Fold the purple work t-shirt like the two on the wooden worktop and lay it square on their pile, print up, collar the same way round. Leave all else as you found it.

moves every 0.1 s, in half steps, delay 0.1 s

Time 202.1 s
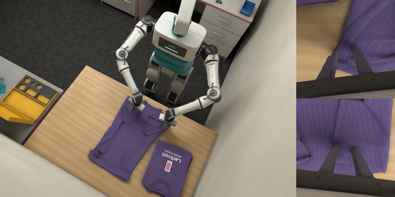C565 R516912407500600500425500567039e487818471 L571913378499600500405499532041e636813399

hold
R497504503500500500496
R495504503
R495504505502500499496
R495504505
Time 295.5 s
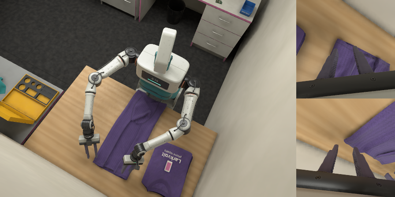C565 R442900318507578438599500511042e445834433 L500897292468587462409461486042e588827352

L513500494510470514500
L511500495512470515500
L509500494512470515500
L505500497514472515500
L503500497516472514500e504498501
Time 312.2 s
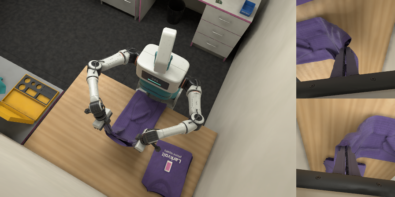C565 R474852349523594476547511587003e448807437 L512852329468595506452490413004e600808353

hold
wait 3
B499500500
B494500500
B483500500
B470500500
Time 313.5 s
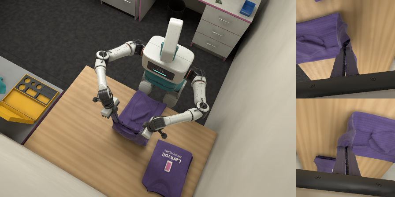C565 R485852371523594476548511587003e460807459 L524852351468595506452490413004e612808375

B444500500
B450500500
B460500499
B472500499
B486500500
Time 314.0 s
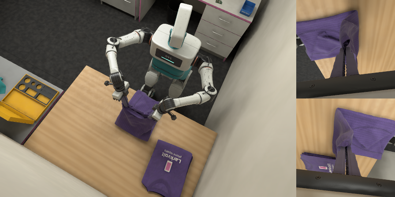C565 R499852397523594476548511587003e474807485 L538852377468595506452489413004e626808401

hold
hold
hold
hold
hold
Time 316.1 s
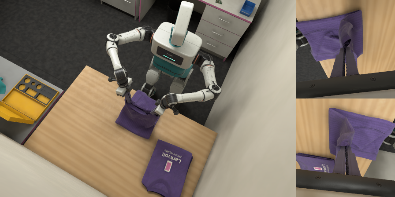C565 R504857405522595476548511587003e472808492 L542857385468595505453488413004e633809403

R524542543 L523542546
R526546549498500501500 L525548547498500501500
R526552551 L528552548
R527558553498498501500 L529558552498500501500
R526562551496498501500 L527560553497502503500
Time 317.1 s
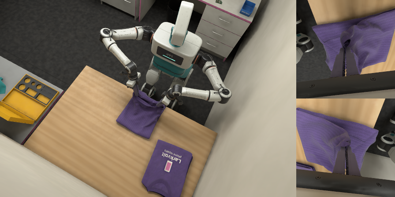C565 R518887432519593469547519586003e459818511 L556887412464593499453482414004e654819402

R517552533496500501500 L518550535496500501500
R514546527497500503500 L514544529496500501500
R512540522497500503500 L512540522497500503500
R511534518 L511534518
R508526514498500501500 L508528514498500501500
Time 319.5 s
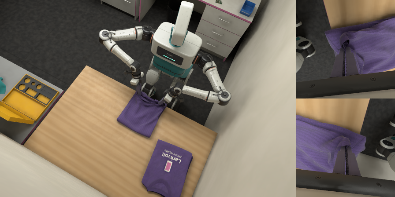C565 R523904442517593466547522585003e457825514 L562904422463593496453478414004e657827402

R506522513511500495500 L505520511513500494500
R505514509513498494500 L505514509512500492500
R503508505511498493500 L503506505511500493500
R501502504507500496500 L502502501507500496500
hold
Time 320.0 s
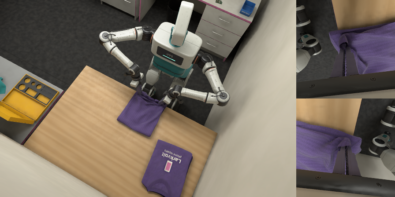C565 R524908445522594475547512587003e457827512 L563908424468595505453488413004e655829401

R500500500
hold
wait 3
R499500498
hold
hold
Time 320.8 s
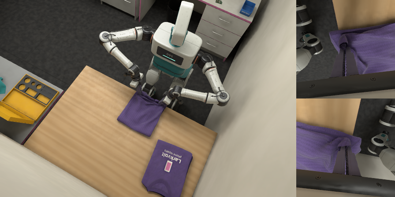C565 R524908445522595476547511587003e457827512 L563908424468595506453489413004e656829401

hold
R500500500500500500510 L501502502500500500510
hold
hold
L500500500
hold
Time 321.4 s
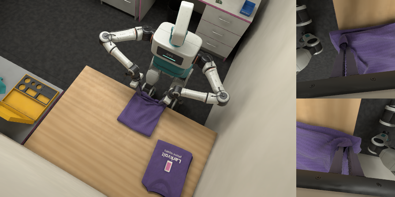C565 R524908444522595477547511587013e458827512 L563908425468595506453489413014e656829401

L498500499500500500497
hold
L500500500
L500500500500500500509
hold
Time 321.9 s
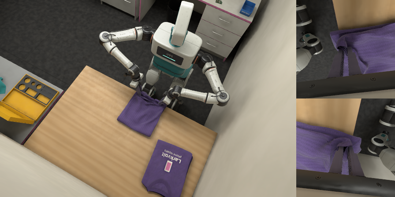C565 R524908444522595477547511587013e458827512 L563908425468595506453489413012e655829401

R501500502501500498500 L501500502502500499500
R503500503505500497500 L503500505505500497500
R504500507507500496506 L504500507507500496506
R505502509 L505500509
R508502512504500499500 L508500512504500499500
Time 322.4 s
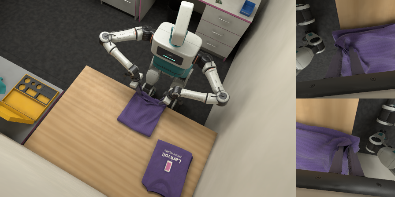C565 R525908446525595480548506588013e457827512 L564908426470595509452494412019e655829401

R509500516 L509500516
R509500518 L509500518
R510500522 L512500520
R513500524 L512500522
R512500522 L512500522
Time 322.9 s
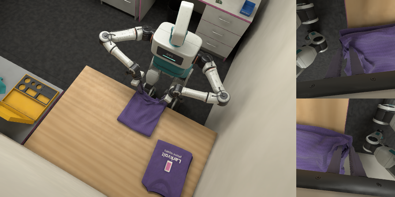C565 R528908451525595481548505588019e457827513 L567908431470595510452495412019e657829402

R510496520e496492509 L512496520
R509488518e500488506 L510488516
R506476509e500486506 L505476511e502480501
R502464501e500482506 L501466504
R495458491 L496458493
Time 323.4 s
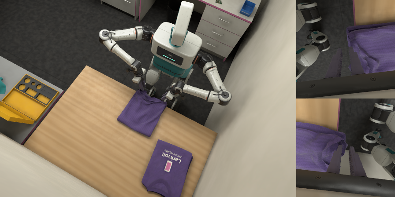C565 R530903455525595481548505588019e457824515 L568903435470595510452495412019e658826402

R490458480 L488458478
R488468478 L488468478
L493486489
R499498498
L500500500
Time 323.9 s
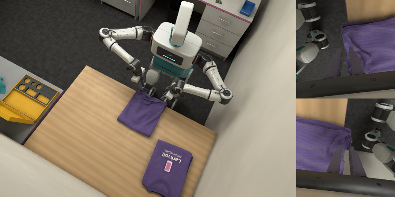C565 R528897451525595481548505588019e457821515 L567897431470595511452495412019e658823402

hold
hold
R500500500
L499502498
hold
L499500498
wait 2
R479502483499500498480 L458500484502500501480
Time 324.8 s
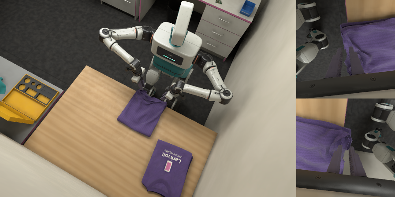C565 R528897451525595481548505588019e457821515 L566897431470595511452495412019e658823402

R458502468501500498500 L417502469507502504500
R452502461503500497500 L406506467510502506500
R459500463503500497500 L415506469508500506500
R464500466 L424506473505500505500
R464502468499500498500 L431508475503500505500
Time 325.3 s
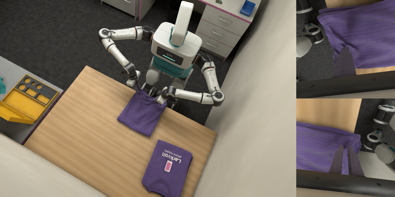C565 R518897443527595483548502588000e457824515 L546898423467593517452499412000e640827399

R469502469e502498493 L438508479503500505500
R474502472501502498500 L445512482
R478502471 L453518486501498504500e463508502
R481504474499500498500 L458526489501498504500
R484504478 L466530490501500504500
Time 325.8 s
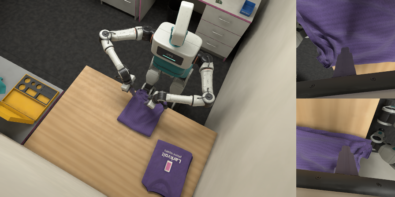C565 R510898434529594484548500588000e458825512 L531902419465591520452501412000e628831399

R487504481499500498500 L476530496
R491506482499500498500 L489524507
R495508483498500499500 L503514518
R499512482497500497500 L512508528
R502514483 L517506533
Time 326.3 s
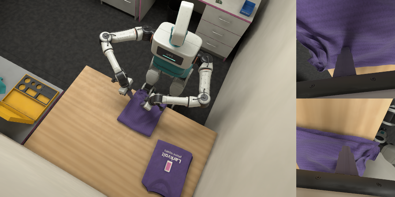C565 R508899430531594483548500588000e458826510 L527908420463591520452500412000e625834400

R504516484499500498500 L518504537
R509518489499500498500 L521504540
R515520496 L524504541
R521522501 L523504539
R527524507 L521502540
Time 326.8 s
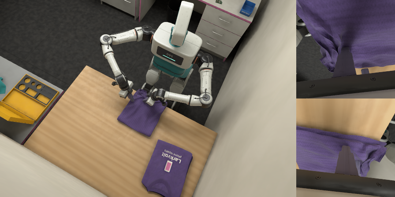C565 R510904426533593483548500588000e459829507 L532909430463591520452500412000e629833399

R527520516 L521504540
R523512523 L524504543e506494498
R522506529 L527502545e506490500
R522504535e493496521 L523502539
R522502542 L523500531
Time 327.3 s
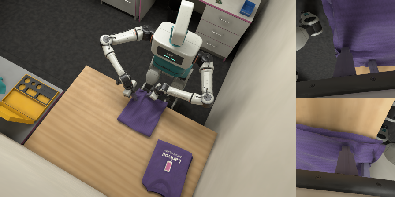C565 R517908431533593482548500588000e459830507 L538910441463591520452500412000e631832399

R523498539 L525484516
R521504540 L530474504
R519504538 L533464493499500498500
R521502538 L536464486499500496500
R521502540 L535476482
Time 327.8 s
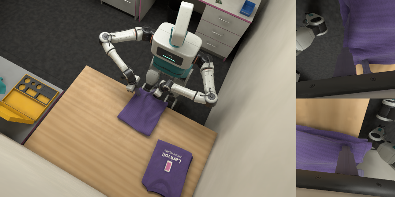C565 R523909443533593482548500588000e457829514 L547904444464591519452500412000e639827399

R519502540 L532490479499500496500
R516502537 L529496476
R515500531 L524496473497502497500
R511486524 L522496467e522492504
R501470512501500504500 L521498463499500496500
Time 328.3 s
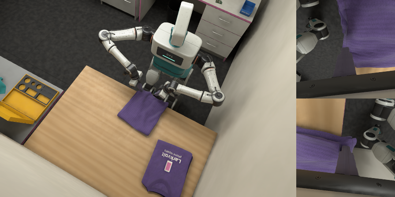C565 R527909452533593482548500588000e456829518 L554901439466592518452500412000e647827400

R490462486 L520500459498498494500
R480464464503500503500 L517500454497500495500
R477474452503500503500 L513498449497500495500
R477488452503500505500 L513498447497500495500
R478498450 L509498442497500495500
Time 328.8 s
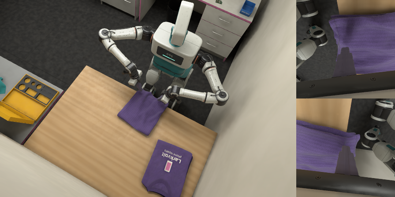C565 R524900446529594484548500588000e457824513 L560900425470594516452500412000e653826401

R481500451501500504500 L507500442497500495500
R488500472 L505500464
R495500491
hold
R500500500500500500500
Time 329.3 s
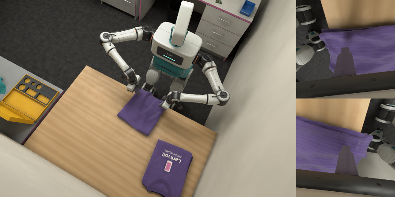C565 R520900438527595485548500588000e459824509 L561900416473595515452500412000e654826401

hold
L500502500
L510512497
L520524497
L522530496
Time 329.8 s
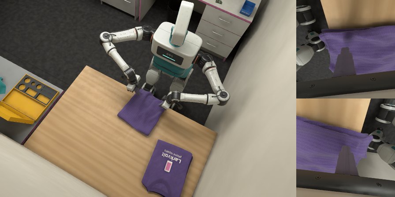C565 R520900438527595485548500588000e459824509 L562901416473595514452500412000e655826401

L516532498
L510530499
L506530498e500506500
L504524499
L500516500
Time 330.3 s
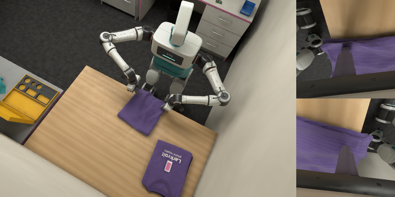C565 R520900438527595485548500588000e459824509 L566910415473595515452500412000e658830402

hold
hold
L503508503
L502508508
L504508514
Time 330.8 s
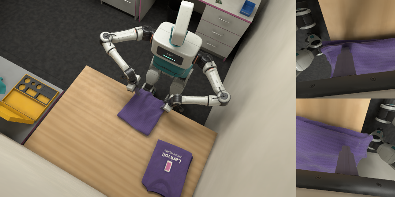C565 R520900438527595485548500588000e459824509 L566911415473595514452499412000e658830402

L503506518
L503506520
L503508520
L505508517
L504506514
